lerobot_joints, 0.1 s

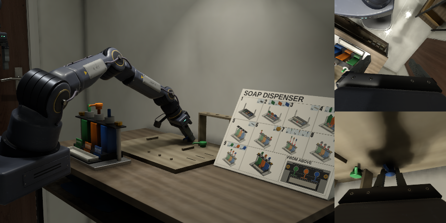R joints -3 79 -47 42 9 32 33, 754 -389 816, 44 -36 -82, 64 77 0, 28. L joints -25 -8 -8 110 -20 84 20, 311 230 1123, 0 0 -100, 0 100 0, 110. Torso joints 519. Base. Camera -790 -903 1192, 92 37 -16, 37 -93 0
{"right_j1.pos": -2.9, "right_j2.pos": 78.8, "right_j3.pos": -47.1, "right_j4.pos": 42.1, "right_j5.pos": 9.1, "right_j6.pos": 31.9, "right_j7.pos": 33.0, "right_grip.pos": 25, "left_j1.pos": -24.8, "left_j2.pos": -8.1, "left_j3.pos": -8.4, "left_j4.pos": 110.0, "left_j5.pos": -20.5, "left_j6.pos": 84.4, "left_j7.pos": 19.7, "left_grip.pos": 100, "t1.pos": 519.0, "forward.pos": 0.0, "left.pos": 0.0, "turn_left.pos": 0.0}

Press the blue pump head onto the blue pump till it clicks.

{"right_j1.pos": -6.1, "right_j2.pos": 75.4, "right_j3.pos": -47.3, "right_j4.pos": 48.8, "right_j5.pos": 8.8, "right_j6.pos": 29.7, "right_j7.pos": 32.7, "right_grip.pos": 17, "left_j1.pos": -24.8, "left_j2.pos": -8.2, "left_j3.pos": -8.4, "left_j4.pos": 110.0, "left_j5.pos": -20.5, "left_j6.pos": 84.4, "left_j7.pos": 19.7, "left_grip.pos": 100, "t1.pos": 519.1, "forward.pos": -0.1, "left.pos": 0.1, "turn_left.pos": 0.0}
